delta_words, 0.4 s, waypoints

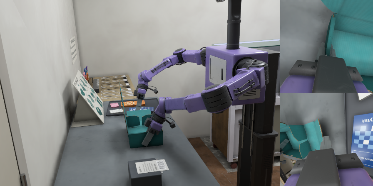R -45 569 1575, -26 86 -44, -6 44 90, 0. L -10 599 1186, -51 86 -6, -10 1 99, 13. Base. Camera 624, -2 28 96, 100 6 0

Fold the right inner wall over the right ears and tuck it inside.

R right 4 up 34 near 69 tipnear 19 ccw 2 tipright 1 L left 1 down 5 tipleft 1 close 6 B500500500
